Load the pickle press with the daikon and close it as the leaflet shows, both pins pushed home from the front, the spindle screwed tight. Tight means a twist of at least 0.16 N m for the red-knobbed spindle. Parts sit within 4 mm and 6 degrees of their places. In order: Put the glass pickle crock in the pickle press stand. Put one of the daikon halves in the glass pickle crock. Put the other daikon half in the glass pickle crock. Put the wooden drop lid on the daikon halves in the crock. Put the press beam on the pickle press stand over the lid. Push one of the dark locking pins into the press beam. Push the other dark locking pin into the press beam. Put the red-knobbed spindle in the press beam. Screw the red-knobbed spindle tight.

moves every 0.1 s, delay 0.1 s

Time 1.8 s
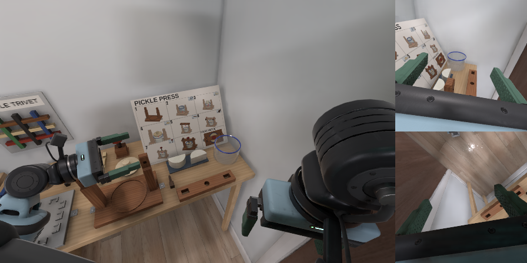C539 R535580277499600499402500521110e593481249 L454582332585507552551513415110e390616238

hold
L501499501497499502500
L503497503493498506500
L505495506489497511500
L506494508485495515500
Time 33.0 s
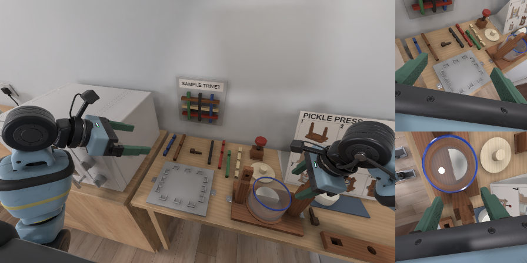C539 R576607319488598518524486596066e627575252 L458577337564557551562500421110e408614277

R555508492493501494500
R552518496493501494500
R549527501494501494500
R545530507494501494500
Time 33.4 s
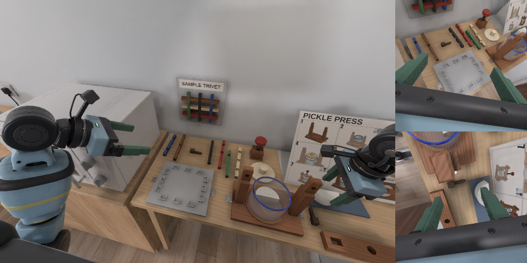C539 R599612316497600508524493597066e633571243 L458577337564557551562500421110e408614277

R538530516494501494500
R529527524495501495500
R518520524497501496500
R508512519498500497500
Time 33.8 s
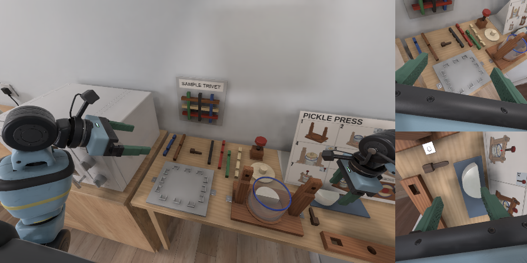C539 R614624323504600499525500597066e631573247 L458577337564558551562500421110e408614277

R503506511499500498500
hold
R500500501
hold
hold
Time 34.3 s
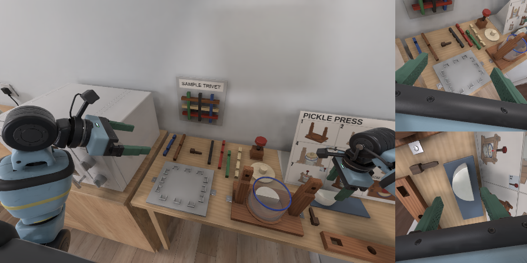C539 R616627327506600498526500597066e627574252 L458577337564557551562500421110e408614277

hold
R499509501500499499500
R499518501
R499521500500499500500
R500518501
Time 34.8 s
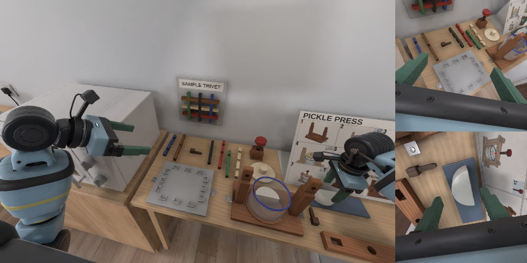C539 R615632327507600498525500597066e627575252 L458577337564558551562500421110e408614277

R500515501
R500513500
R500507500
R500502500
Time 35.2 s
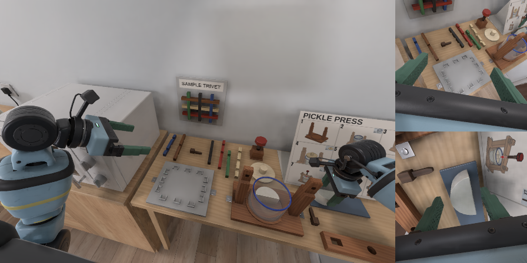C539 R615638327507600498524500597066e626578252 L458577337564558551562500421110e408614277

R500500500
R500500500500500500468
hold
hold
hold
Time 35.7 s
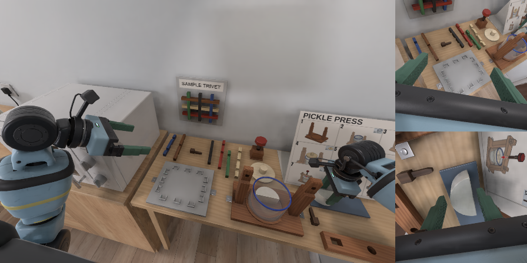C539 R615638327507600498524500597046e625578252 L458577337564557551562500421110e408614277

hold
hold
R500493500500500500494
R500481499
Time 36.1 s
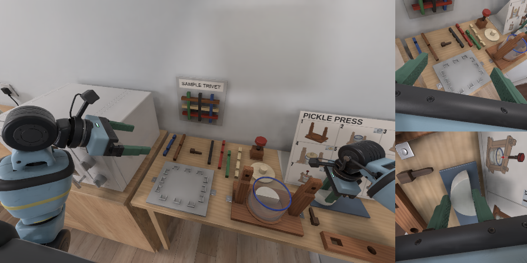C539 R615638327507600498524500597038e625578252 L458577337564558551562500421110e408614277

R500472499
R500471500
R499479500
hold
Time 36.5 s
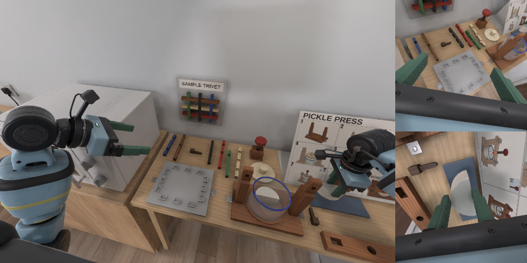C539 R615627327507600499524500597038e627574252 L458577337564557551562500421110e408614277

R500499500
hold
hold
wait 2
R495488499
